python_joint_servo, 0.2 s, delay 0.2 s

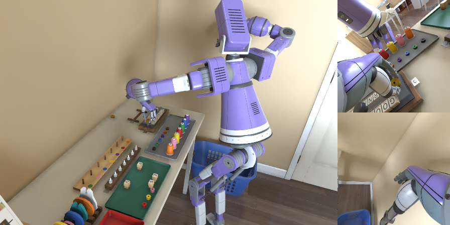R joints 23 114 17 111 102 -64 29, 452 -355 441, 0 0 -100, 100 0 0, 96, tips 15 -12 123, 21 106 124, 4 106 125, -13 107 122. L joints 83 56 -82 83 106 -94 -128, 385 297 70, 0 -1 -100, 88 47 0, 19, tips 15 -29 124, 24 -63 125, 6 -64 126, -10 -43 56. Torso joints 463. Base. Camera -760 1061 893, 68 -55 -48, -59 -80 8
right.servo_j([0.399, 1.998, 0.304, 1.932, 1.784, -1.111, 0.509])
right.gripper.move(0.096)
right.move_thumb(0.015, -0.012, 0.123)
right.move_index(0.021, 0.106, 0.124)
right.move_middle(0.004, 0.106, 0.125)
right.move_ring(-0.013, 0.107, 0.122)
left.servo_j([1.454, 0.983, -1.424, 1.447, 1.854, -1.649, -2.234])
left.gripper.move(0.019)
left.move_thumb(0.015, -0.029, 0.124)
left.move_index(0.024, -0.063, 0.125)
left.move_middle(0.006, -0.064, 0.126)
left.move_ring(-0.010, -0.043, 0.056)
torso.move(0.463)
base.move(0.000, 0.000, 0.000)

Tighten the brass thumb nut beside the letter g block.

right.servo_j([0.399, 1.996, 0.304, 1.931, 1.784, -1.111, 0.507])
left.servo_j([1.459, 0.969, -1.430, 1.448, 1.835, -1.673, -2.255])
left.gripper.move(0.005)
left.move_thumb(0.015, -0.039, 0.122)
left.move_index(0.023, -0.058, 0.124)
left.move_middle(0.006, -0.059, 0.125)
left.move_ring(-0.010, -0.042, 0.056)
